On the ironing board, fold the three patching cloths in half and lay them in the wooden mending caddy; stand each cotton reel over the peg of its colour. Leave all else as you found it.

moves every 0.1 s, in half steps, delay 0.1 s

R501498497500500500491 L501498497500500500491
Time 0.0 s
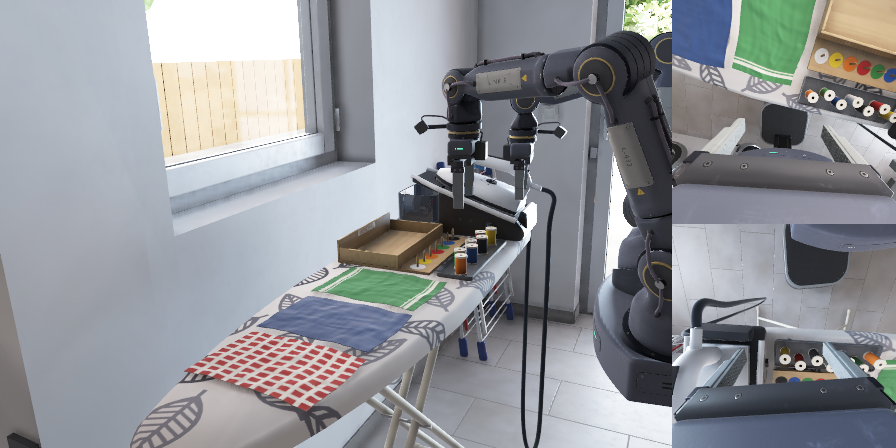C515 R619579610500600500461500408110e693500592 L569566547500600500538500593110e611501482

R497494493500490500500 L502500499500510500500
R491488484500476500481 L501500502500524500481
R484484478500466500500 L500500504500532500500
R480484478500464500491 L499500507500536500486
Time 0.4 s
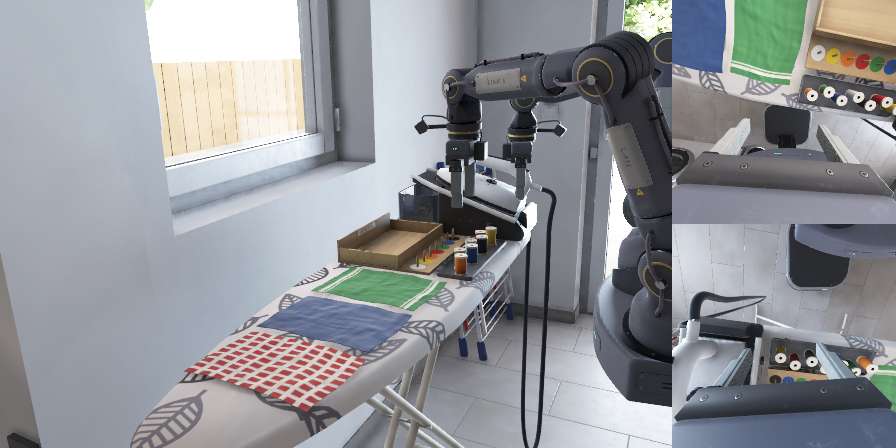C515 R618577608500600499471500404091e693500592 L569566548500600500547500588091e611501482

R475486482500464500500 L498502512500538500500
R472488486500464500491 L498502516500536500491
R469488489500462500500 L497502519500536500500
R466490492501462502491 L496502521500536500491
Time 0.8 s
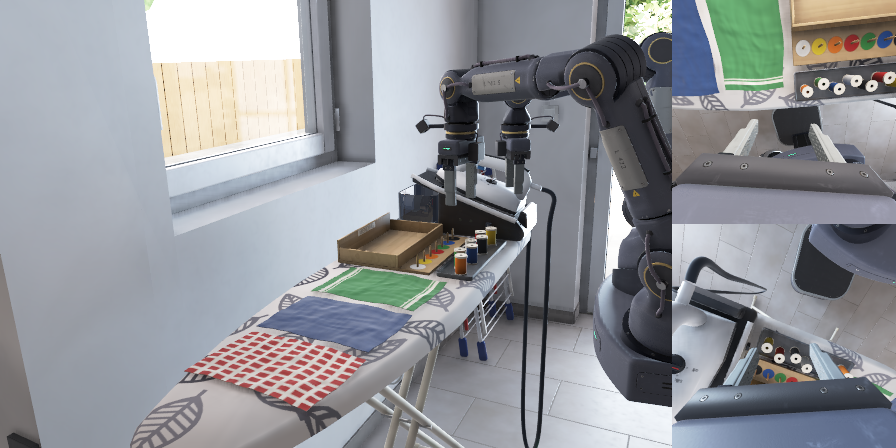C515 R613575605501600499497499400073e689499593 L568567551500600500569500573073e609502484

R465492493501464502500 L497502523501536502500
R461492495500464500490 L496504526501538502490
R460494497500464500500 L495504528500538500500
R460494502500464500491 L495504528500536500491
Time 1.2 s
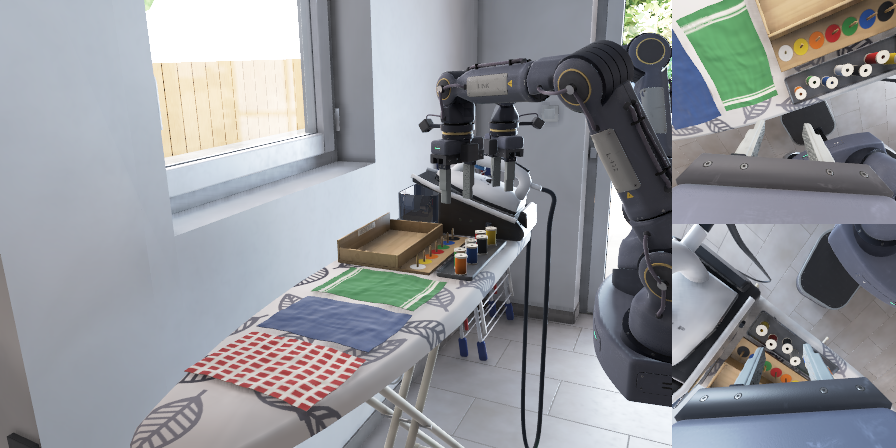C515 R605573604501600500523499403054e682499594 L567568556500600500585501552054e606504487

R458494503500462500500 L495504530502536499500
R458496503500464500500 L495504528502536499500
R456496503501464502500 L493506531500536500500
R457496505501464502500 L493506531500536500500
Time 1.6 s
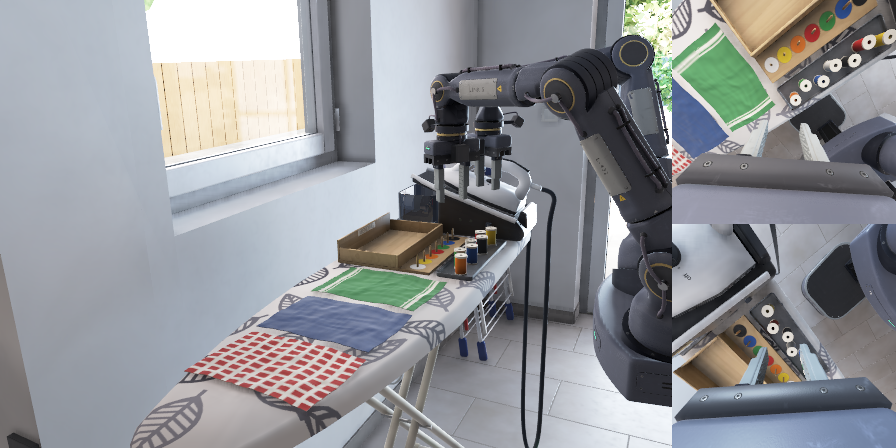C515 R596573605501600499548499412045e673500595 L565569563500600500596500528045e603507493

R460496508501464502500 L495504530500536500500
R462498507500462500500 L493504531501538502500
R462498507500462500500 L493504531501538502500
R464498507500464500500 L495504528500536500500
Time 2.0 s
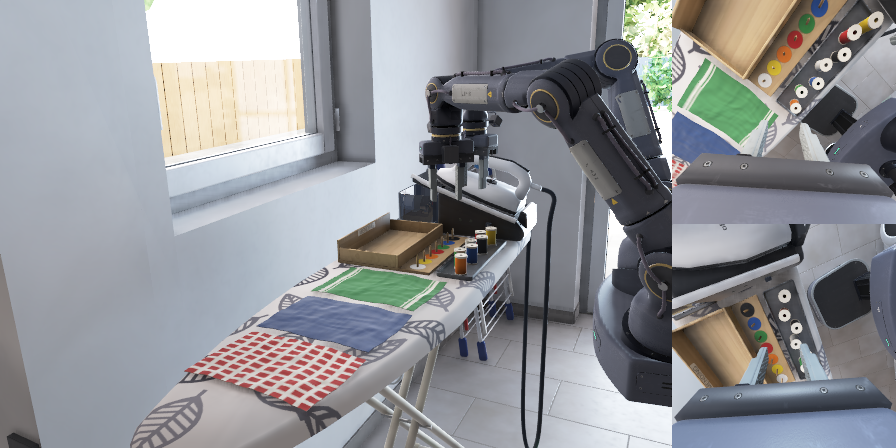C515 R587572607500600499569499428045e665502596 L564570569500600500600500502045e600511499

R466498506501464502500 L495504524500536500500
R468498507503464501500 L495504524500536500500
R471498508503464501500 L496502521500536500500
R474498506500462500500 L498502520500536500500
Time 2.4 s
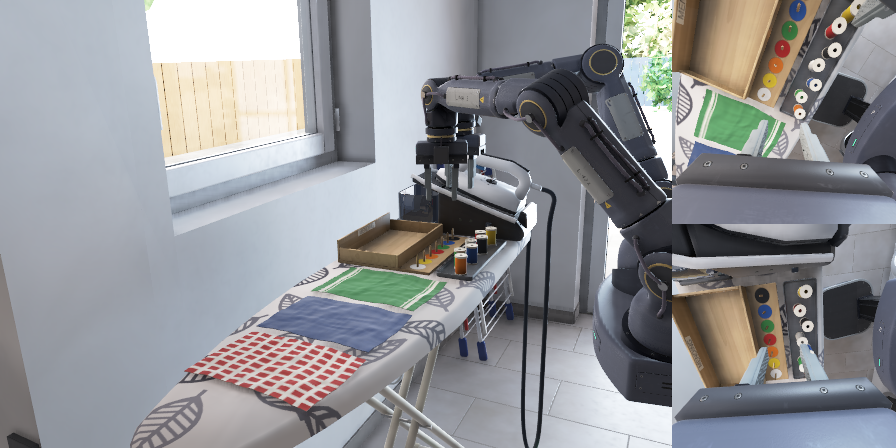C515 R580572609500600500585500448045e658504598 L562571575500600499597500477045e597515504

R478498505500472500500 L498502516503528501500
R482498503 L499502513
R487498501 L499500507
R492498501 L500500504500500500500
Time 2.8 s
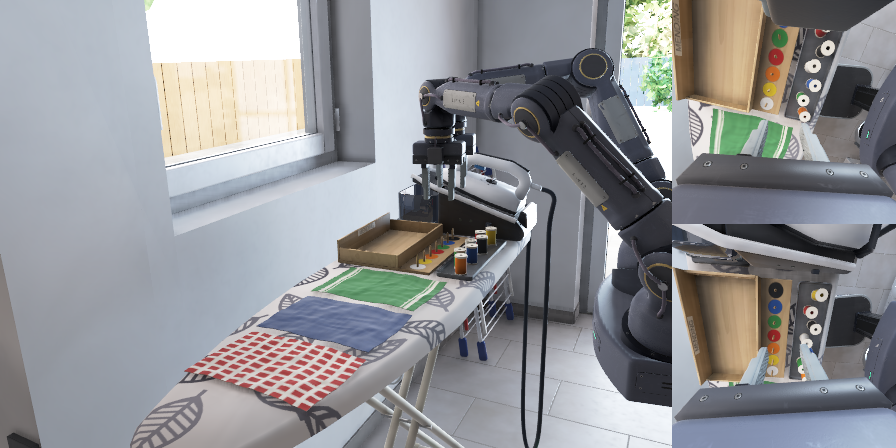C515 R575572610500600500592500462045e653506599 L562572579500600500592500462045e596517507

R498498501500500500500 L501500502
hold
hold
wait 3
R502498495 L502496495
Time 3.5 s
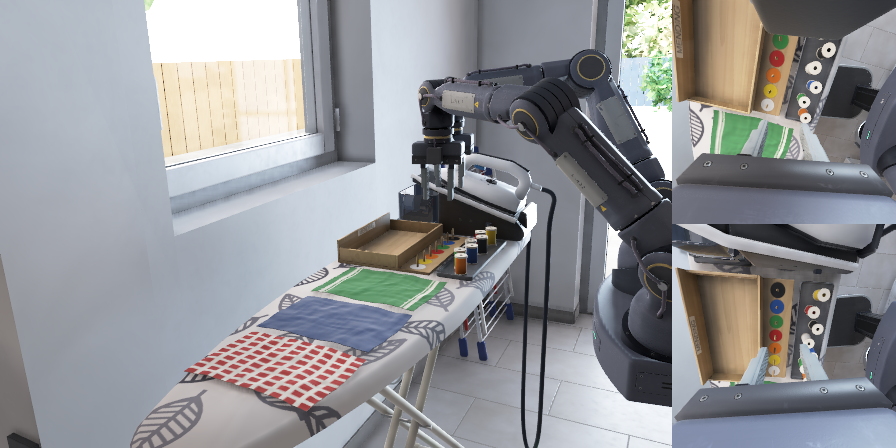C515 R575572611500600500592500462045e652507599 L561572579500600500592500462045e596518508

hold
hold
hold
B501501499
B506507496
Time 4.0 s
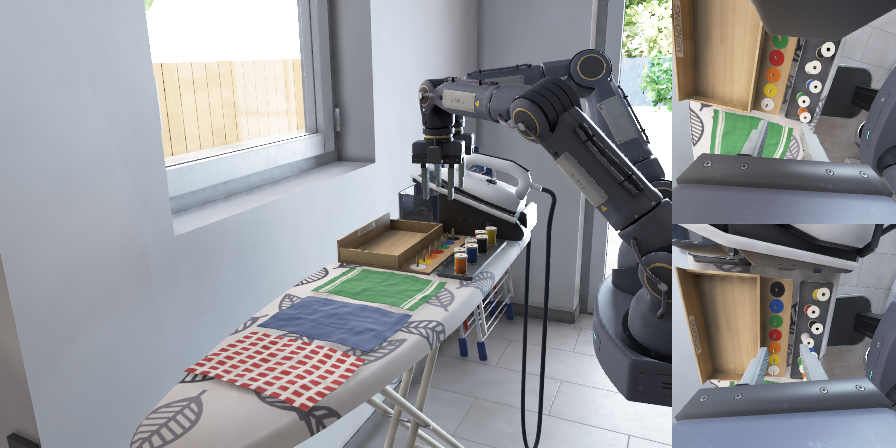C515 R575572610500600500592500462045e652507599 L562572579500600500592500462045e596518508

R501498497 B515516491
B525527484
B534536478
B541543474
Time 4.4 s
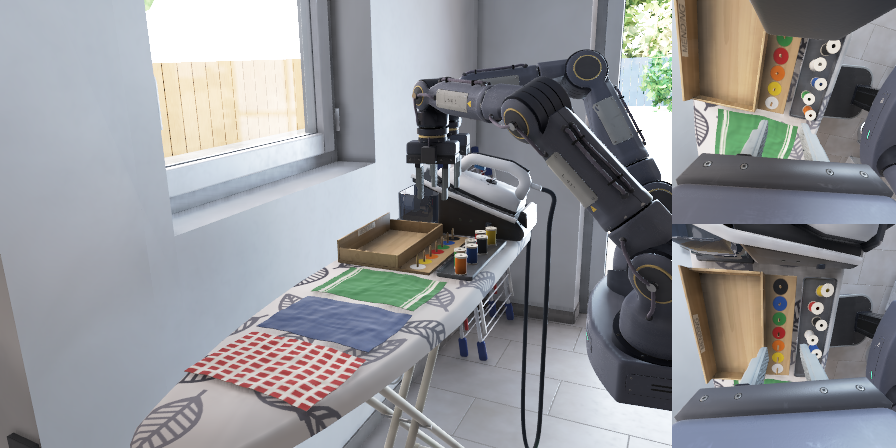C515 R570572610500600500592500460045e647507596 L556571579500600500592500460045e588518507

B543546473
L504498498 B542545474
B539541475
B533534480
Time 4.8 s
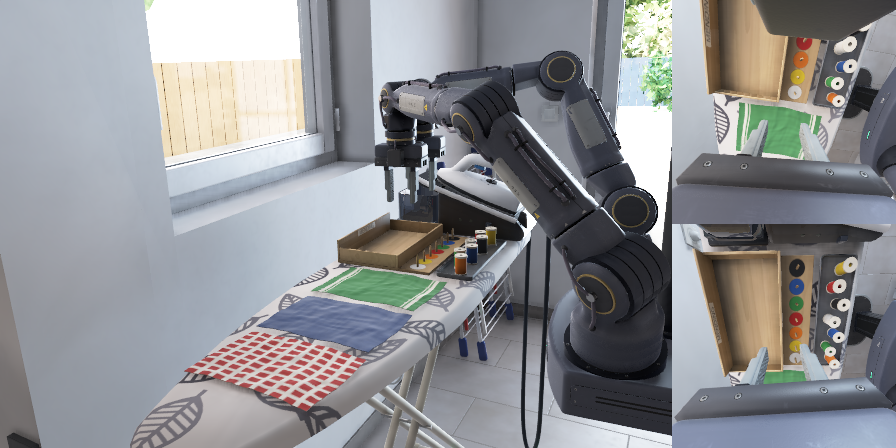C515 R554572607500600500588500453045e630507588 L538572577500600500588500453045e566518503

B524526485
B514515491
B505508496
B501512500
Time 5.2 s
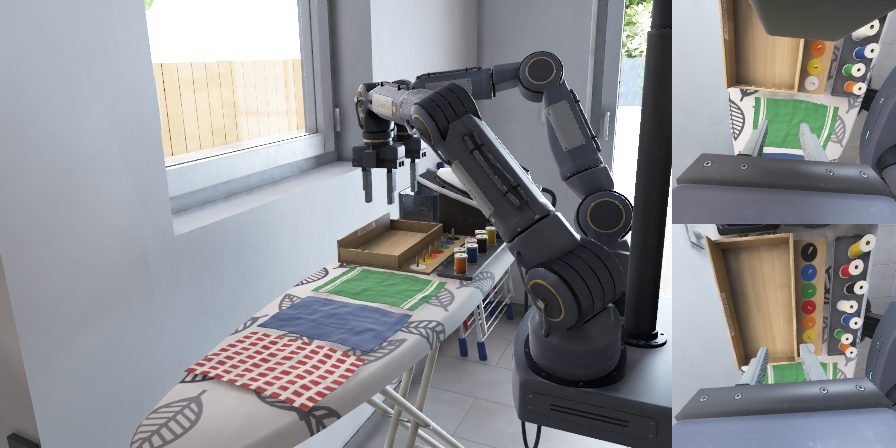C515 R545572606501600500586499449045e620506584 L527572577500600500586500449045e551518502

B500526501
B501541500
B502553500
B503560499
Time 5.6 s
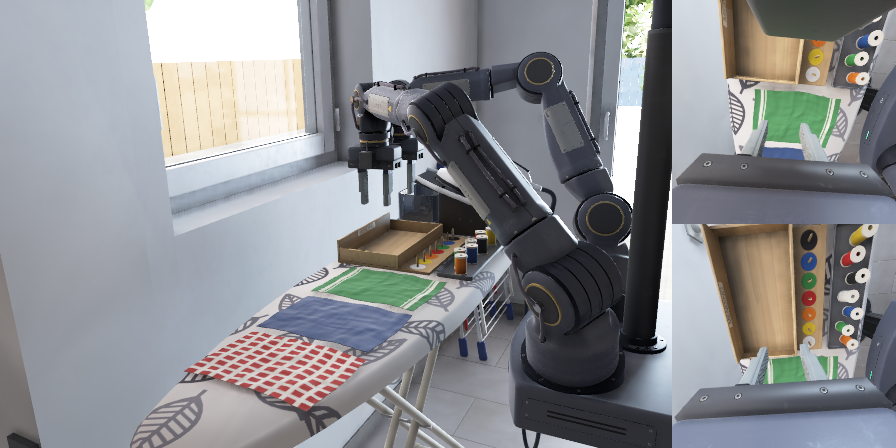C515 R541572599500600500586500449045e615506576 L523572570500600500586500449045e546518494

B503565499
B503563499
B503561500
B503555500
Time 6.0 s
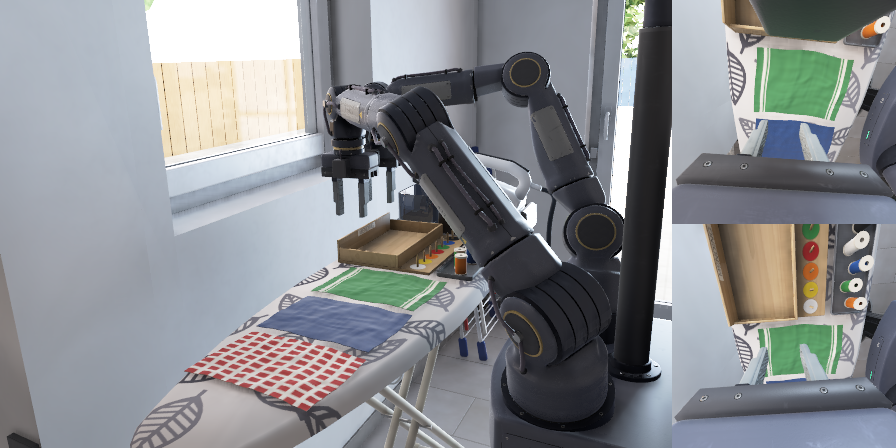C515 R526572577500600500586500449045e601507555 L509572548500600500586500449045e532518473

B502546500
B501532500
B501518500
hold
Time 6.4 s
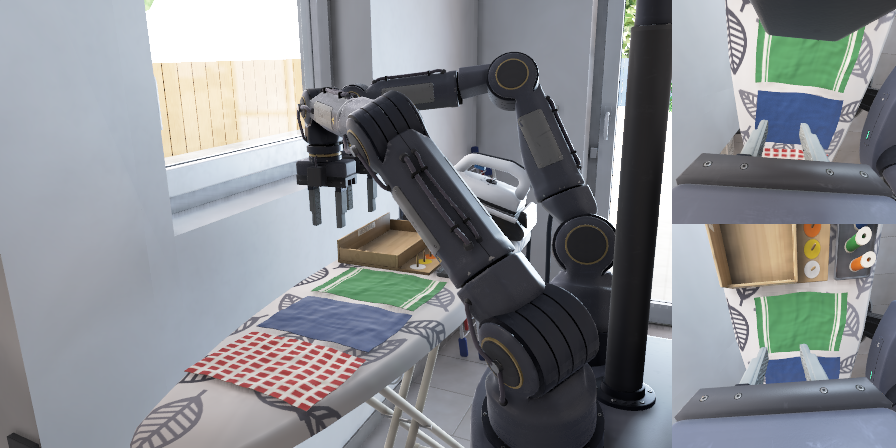C515 R515572561501600500586500449045e591507539 L498572532500600501586500449045e522518457

hold
hold
hold
hold
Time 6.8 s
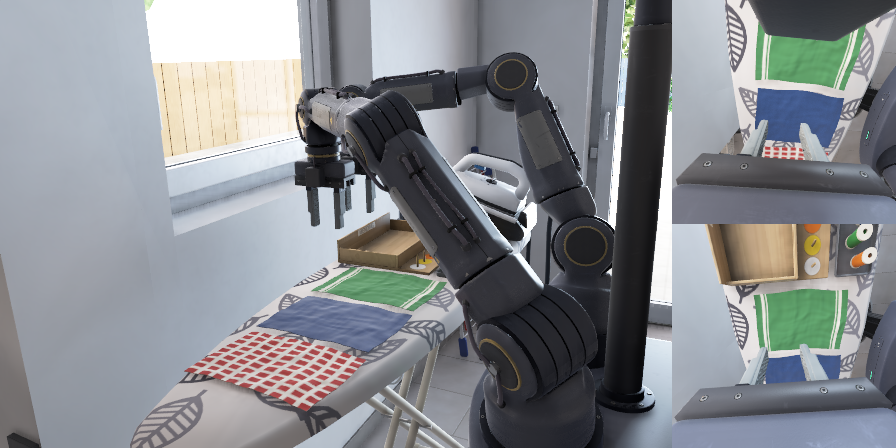C515 R515572561500600500586500449045e590507538 L498572532500600500586500449045e521518456

hold
hold
hold
R499516513500502500497 L499516513500502500497
R499534529500502500495 L495536530
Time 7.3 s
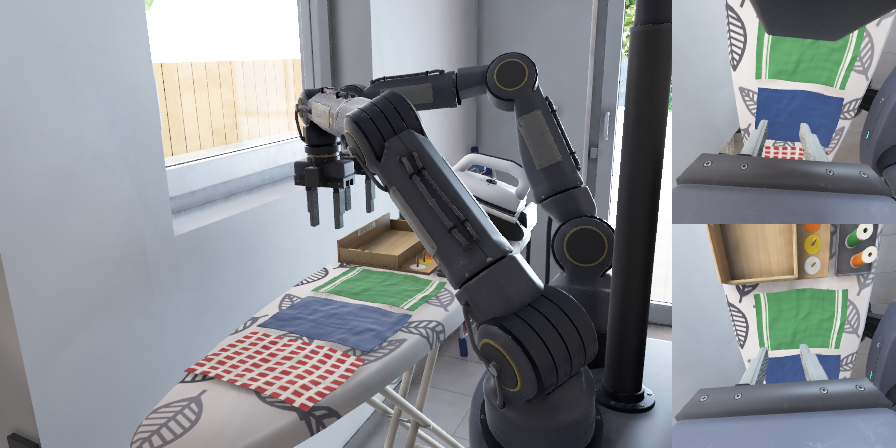C515 R515572560500600500586500449045e590507537 L498572531500600500586500449045e521518456

R496552543500502500500 L492552542500502500500
R497558545500502500500 L491558547500502500500
R498564546 L492564549501504502495
R498568546501504502496 L491570547501504502494
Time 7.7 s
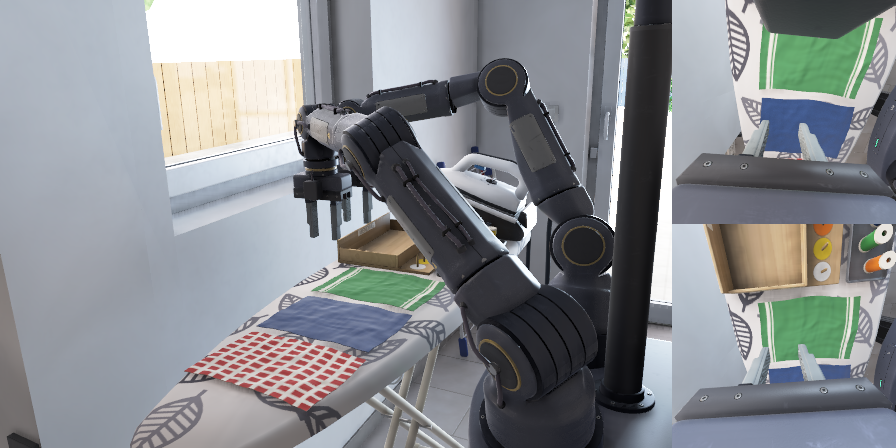C515 R514581568501600500585499447040e586510541 L496581539500600500585500447042e520525464

R496572543 L492572542
R496574536 L492574538502502499500
R497572529502502499500 L494574533502502499500
R499570522 L497572523500502500500
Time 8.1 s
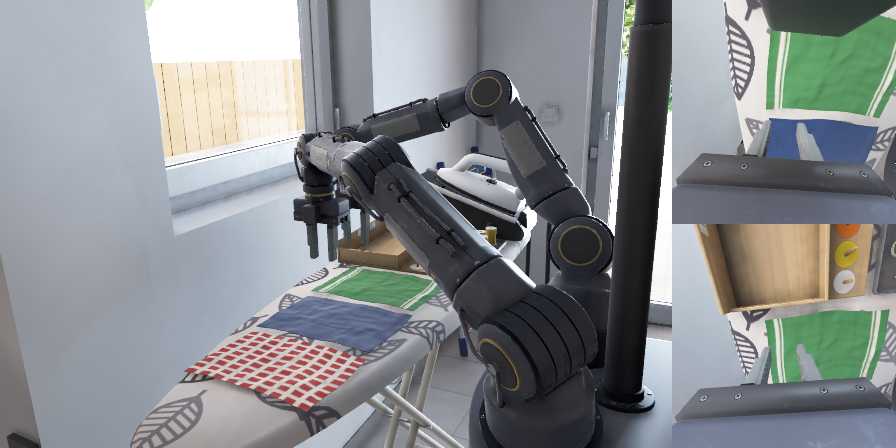C515 R513596577500600499584500446036e582515546 L494596549500600500584500446036e519537474

R499560513501502502500 L500562515
R501552508 L499552509
R502536504 L499538503
R500522500 L499522498
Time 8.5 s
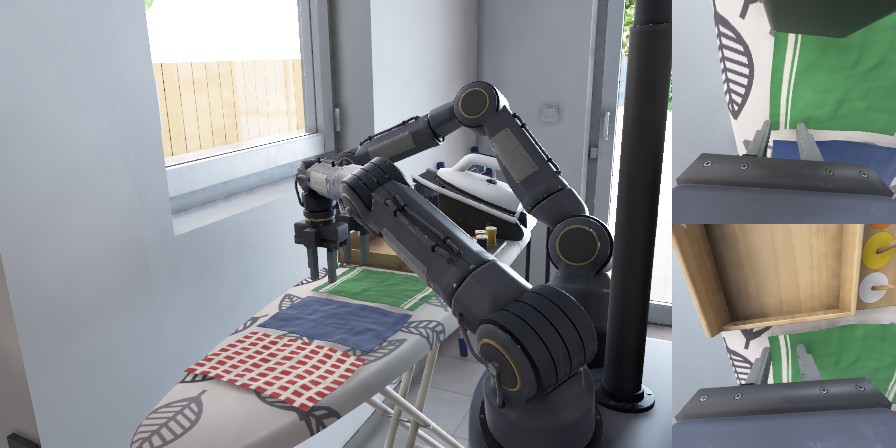C515 R513609581500600500583500445036e578520550 L494609553500600499583500445036e519545479

R501510497 L500512496
hold
R501498497
hold
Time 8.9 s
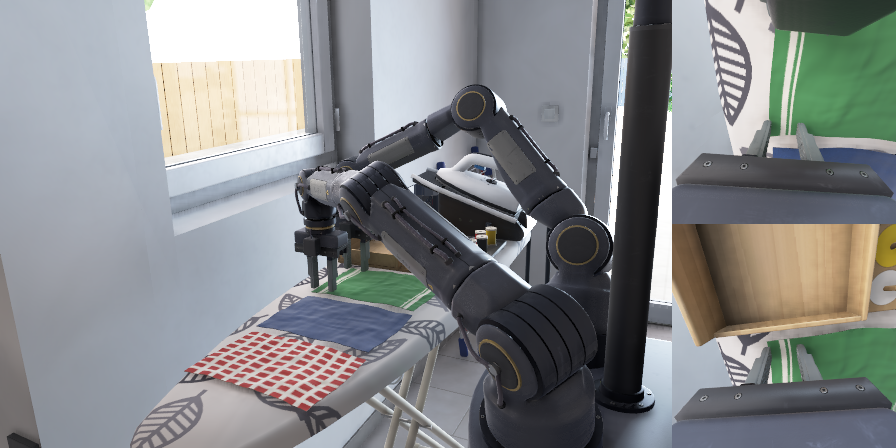C515 R513613581500600500583500445036e578521551 L493613553500600500583500445036e518546479

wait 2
R501500497 L503500497
R503506497 L505506496
R503510497 L503510497
R503508497 L501510497
